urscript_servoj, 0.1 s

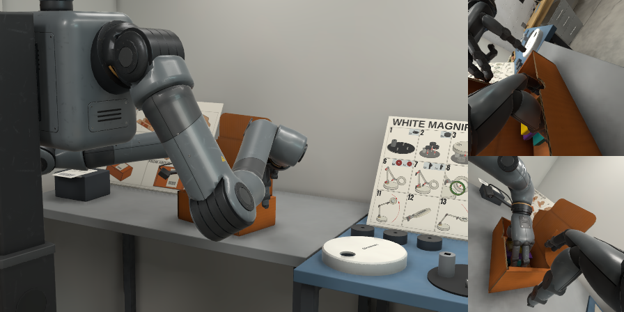R joints -3 33 -13 121 59 -50 -28, 519 -138 114, 28 32 -91, 59 69 42, 96, tips 17 -13 122, 29 103 124, 6 107 125, -13 40 67. L joints 22 21 -43 98 45 -58 -47, 526 -22 14, 29 -2 -96, -4 100 -4, 96, tips 17 16 119, 29 -108 123, 6 -107 125, -13 -40 67. Torso joints 749. Base. Camera -765 -1060 494, 77 60 -19, 62 -79 1
servoj([-0.0493, 0.5828, -0.2324, 2.1203, 1.0353, -0.8683, -0.4970]) # right
rq_move(0) # right
set_thumb([0.017, -0.013, 0.122]) # right
set_index([0.029, 0.103, 0.124]) # right
set_middle([0.006, 0.107, 0.125]) # right
set_ring([-0.013, 0.040, 0.067]) # right
servoj([0.3781, 0.3666, -0.7431, 1.7059, 0.7791, -1.0163, -0.8184]) # left
rq_move(0) # left
set_thumb([0.017, 0.016, 0.119]) # left
set_index([0.029, -0.108, 0.123]) # left
set_middle([0.006, -0.107, 0.125]) # left
set_ring([-0.013, -0.040, 0.067]) # left
set_torso([0.749])
set_base([0.000, 0.000, 0.0000])

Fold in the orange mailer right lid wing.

servoj([-0.1071, 0.6200, -0.1867, 2.1573, 1.0940, -0.8676, -0.5332]) # right
set_thumb([0.017, -0.013, 0.121]) # right
set_index([0.029, 0.107, 0.123]) # right
set_middle([0.006, 0.108, 0.124]) # right
servoj([0.3866, 0.3637, -0.7547, 1.7089, 0.7424, -1.0450, -0.7818]) # left
set_thumb([0.017, 0.017, 0.119]) # left
set_index([0.029, -0.112, 0.121]) # left
